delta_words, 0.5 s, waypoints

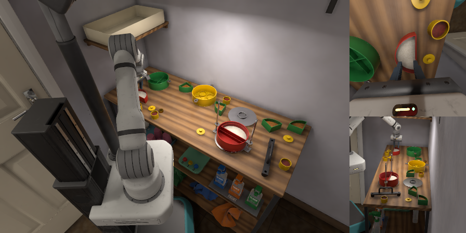R -283 737 1027, -17 98 13, -62 -1 -78, 30. Base. Camera 810, -5 70 72, 100 7 0

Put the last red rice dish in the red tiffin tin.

R right 2 down 10 away 3 tipaway 0 B500500500
